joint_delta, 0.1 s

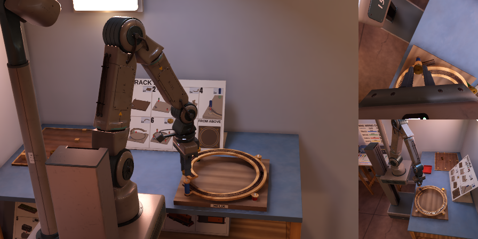R joints 11 15 -24 140 14 28 -170, 321 -169 122, -1 1 -100, 84 55 0, 23. Torso joints 593. Base. Camera -1141 -486 1039, 88 20 -44, 20 -98 -5

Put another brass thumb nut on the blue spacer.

R506509506499508494493477 B500500500
